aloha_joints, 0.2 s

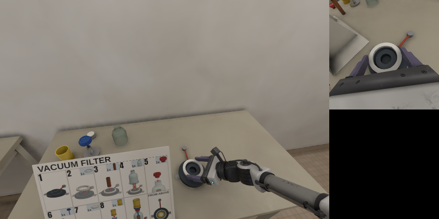R joints 104 107 -128 118 -6 32 -112, 569 -202 57, 52 62 -59, 76 -65 0, 90. Torso joints 663. Base. Camera 255 -14 666, 77 -13 -62, -17 -99 0
[1.821, 1.863, -2.237, 2.065, -0.112, 0.560, -1.950, 0.82, 0.663, 0.000, 0.000, 0.000]

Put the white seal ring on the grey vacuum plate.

[1.816, 1.851, -2.243, 2.055, -0.118, 0.559, -1.953, 0.79, 0.663, 0.000, 0.000, 0.000]
